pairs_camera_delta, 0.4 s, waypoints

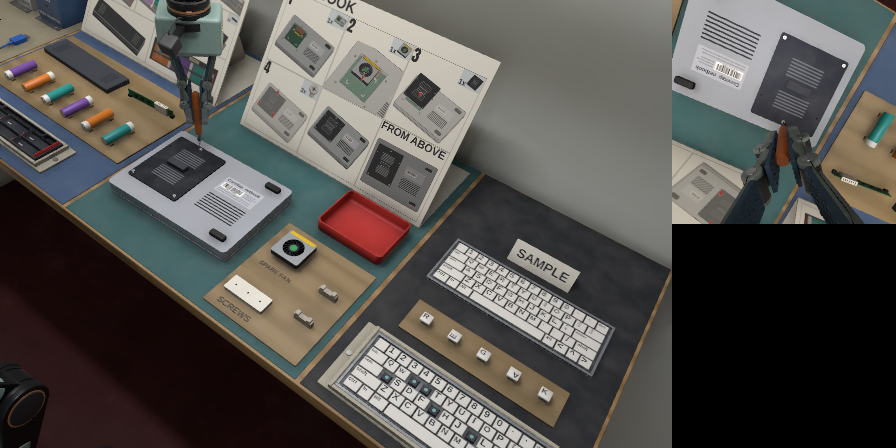R -238 -194 1007, -10 70 71, -99 -1 -13, 11. Base. Camera 739, 9 -68 -73

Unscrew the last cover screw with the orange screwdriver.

position x=+2 y=+0 z=+0 rotation rx=-2.4 ry=+16.1 rz=+17.0 grip=-5 | base forward=+0 left=+0 turn_left=+0.0
